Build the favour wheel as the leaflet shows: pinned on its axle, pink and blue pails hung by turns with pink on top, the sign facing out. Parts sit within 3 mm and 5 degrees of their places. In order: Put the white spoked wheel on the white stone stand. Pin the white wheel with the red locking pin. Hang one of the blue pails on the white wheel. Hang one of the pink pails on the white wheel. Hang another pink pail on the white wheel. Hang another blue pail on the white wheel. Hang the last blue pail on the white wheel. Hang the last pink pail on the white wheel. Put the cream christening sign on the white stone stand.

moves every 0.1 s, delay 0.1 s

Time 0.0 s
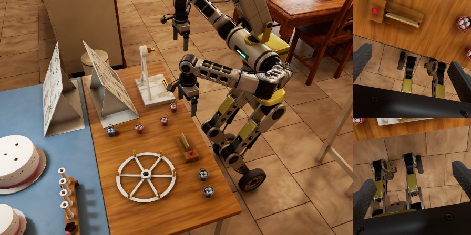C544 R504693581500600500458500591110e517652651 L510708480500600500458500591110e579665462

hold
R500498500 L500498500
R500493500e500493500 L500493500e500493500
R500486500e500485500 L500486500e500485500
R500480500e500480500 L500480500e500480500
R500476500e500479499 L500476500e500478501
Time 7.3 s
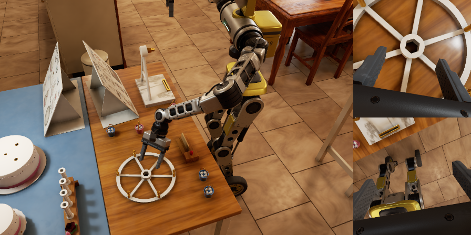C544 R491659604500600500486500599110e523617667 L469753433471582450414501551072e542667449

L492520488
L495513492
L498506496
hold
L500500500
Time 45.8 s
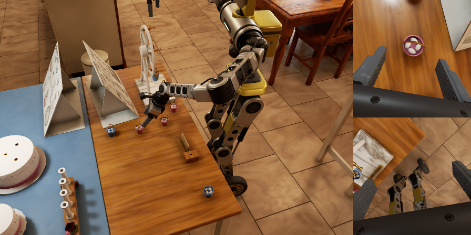C544 R469675637500600500526500597110e526631680 L461743494448586502504500600072e538663452

L489526503500501500500
L486528503500501500500
L486526501
L487521501500501500500
L491516501
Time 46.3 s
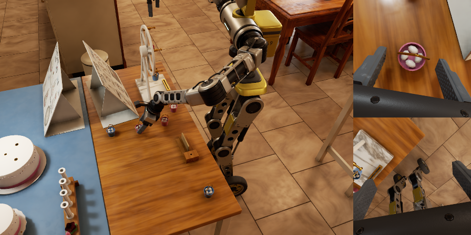C544 R469675637500600500526500597110e526631680 L454757496449586503506500600072e531670458

L494511500
L497505500
L499502500
hold
L500500500500500500460
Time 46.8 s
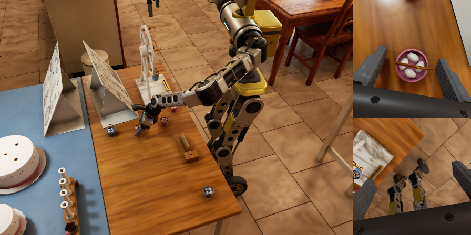C544 R469675637500600500526500597110e526631680 L452760496449586503506500600072e529672460

L500500500500500500460
L500500500500500500460
L500500500500500500490
L500500500500500500490
L500499500500500500490
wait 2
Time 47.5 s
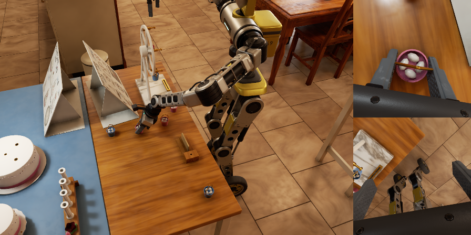C544 R469675637501600500526500597110e526631680 L452760496449586503506500600042e529672460

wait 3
L502493501
L505484504500499500500
L512478513500498500500
L519475522500497500500
L525475527500495500500e501489497
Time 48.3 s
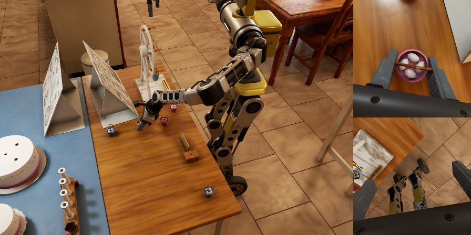C544 R469675637501600500526500597110e526631680 L456753500449586502504499600042e531668457

L528476530500493500500
L530479531500492499500
L531480532500492499500
L532482533500492500500
L532483533500492500500
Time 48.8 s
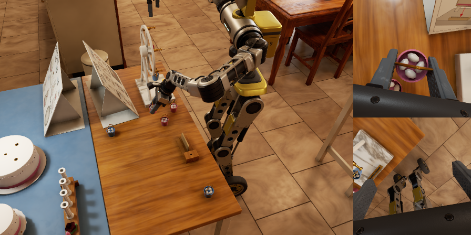C544 R469675637501600500526500597110e526632679 L472740516449586495490500600042e529665460

L531483534500492500500
L529483535500492499500
L521481537500492499500
L513479539500493500500
L502476539500493500500
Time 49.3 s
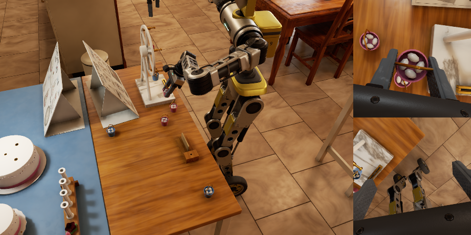C544 R469675637501600500526500597110e526632679 L487730536450586488475499597042e517665475

L494476535500494500500
L490481527
L490488518500499500500
L494494508
hold
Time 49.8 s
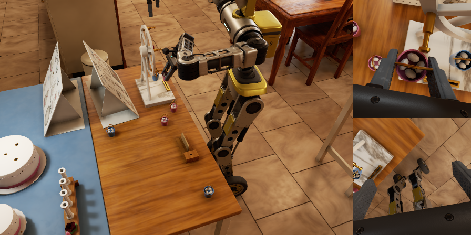C544 R469675637501600500526500597110e526632679 L483720551451586484468500595042e510662488

L500500500
hold
L499500500500500500508
L494500498
L488500496500501500500
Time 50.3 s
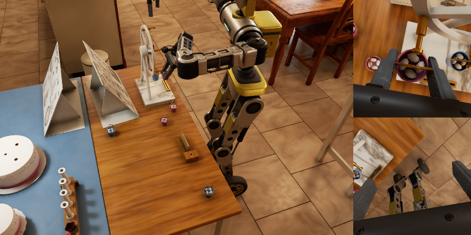C544 R469675637500600500526500597110e526632679 L482720550451586484468500595042e510662488

L486501494
L486503495
L491507498
L497511501500500500520
L500508502
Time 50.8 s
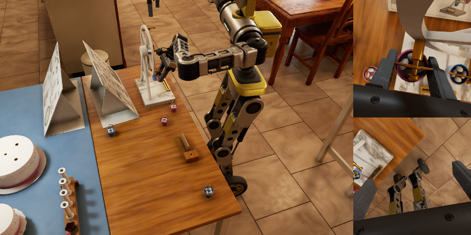C544 R469675637501600500526500597110e526632679 L477723549451586484469500595060e511663487

hold
hold
hold
hold
hold
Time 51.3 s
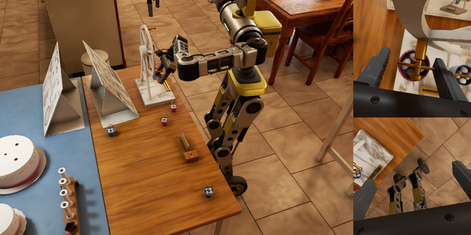C544 R469675637501600500526500597110e526632679 L477724549451586484469500595062e511664487

hold
hold
R504508495500500501462 L504492501
R509519490 L510484503
R515530487501501501500 L517479505
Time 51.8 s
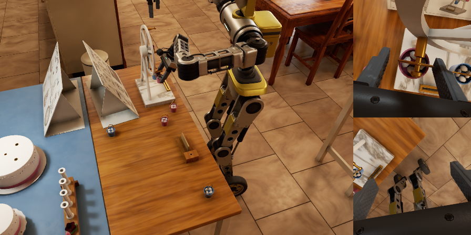C544 R471679635500600500525500597074e527633680 L479720549451586484469500595062e511662487

R518538484501502502500 L522478505
R519541481501503504500e502509505 L526475496
R519542480501504504500e498511503 L527473483501500498500
R518541477501504505500e492512499 L521475467502500494500
R516540474501504505500e487509495 L512480456503500490500
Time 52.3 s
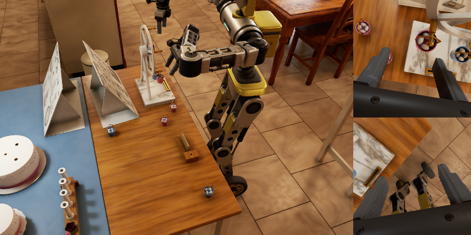C544 R481701625493600503531499595072e526639682 L492707543454588486469499595062e514655479

R516539472501504505500e482504488 L503484450504500488500
R516537471501504505500 L496487449504499487500
R516535469501504505500 L491488449504499486500
R515534467502504505500 L487489450504500486500
R515532464502505505500 L486490450504500487500
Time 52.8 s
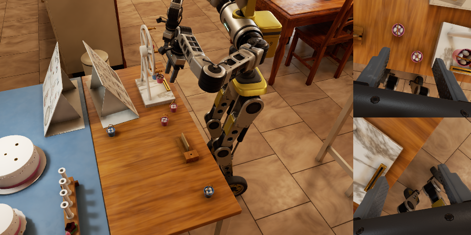C544 R489722608484598507538499592072e511641670 L489699516477597493469499595062e533654455

R514530462502505505500 L486489450504500488500
R512526460501504505500 L486487450504500488500
R510522457501504505500e472512440 L486487450503500489500
R508516455502504505500 L486488451501500494500
R507511452502504505500 L485489453500500498500
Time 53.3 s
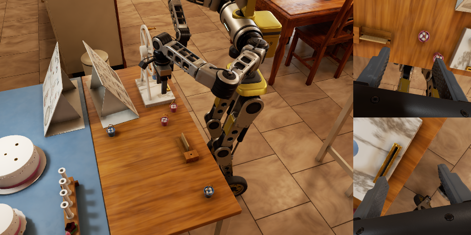C544 R496735585475596513546500589072e494647639 L482692488497600500468499595062e542653449

R505507451502505505500 L488491462
R504504450502504505500 L491494474
R503501450502504505500 L495498486
R503499450503504505500
R504500450503504504500 L500500500
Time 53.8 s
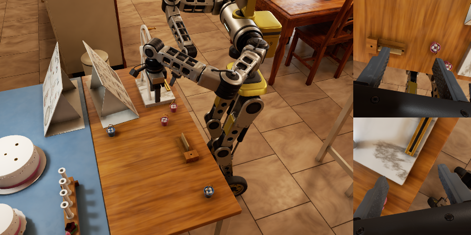C544 R498737557468592521553500585072e493654606 L477690476498600500468499595062e543653448

R505502450502503504500
R507504452501502503500
R507506455501502503500e520517460 Le500499500
R506507465e516523472
R504507477e511522485 Le501498500
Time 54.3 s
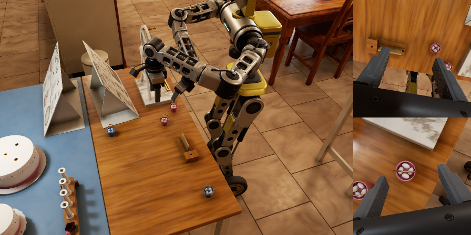C544 R502740533464590526558500582072e502663583 L478690476497600499468500595062e543653448

R501505489e505513494
hold
hold
hold
hold
hold
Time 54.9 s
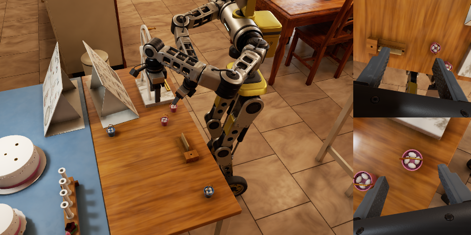C544 R502741530464590525557500582072e504666581 L477690476497600499468500595062e543652448

R497508502
R493518505e499514504
R489527507e498523510
R488531508e500525508
R489528508e500523510
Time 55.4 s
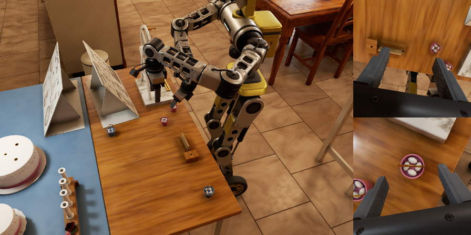C544 R498752533464590525557500582072e503675584 L477690476497600499468500595062e543652448

R491523506e501521508
R493518505e501515506
R495512503e501507504
R498506501e501504502
R500502500e500501501
